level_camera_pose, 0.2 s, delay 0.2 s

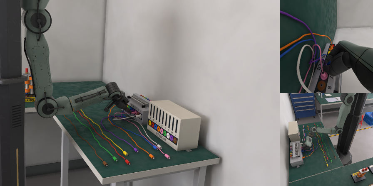R -17 613 1890, 67 67 33, -42 -3 91, 0, tips 17 45 148, 22 69 150, 8 54 75, -14 52 68. Base. Camera 663, 2 26 97, 100 -8 0
R496653723567567533458497591000t500500500i500500500m500500500r500500500 B500500500

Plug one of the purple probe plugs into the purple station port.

R499653724567566533459497591000t507532485i507467484
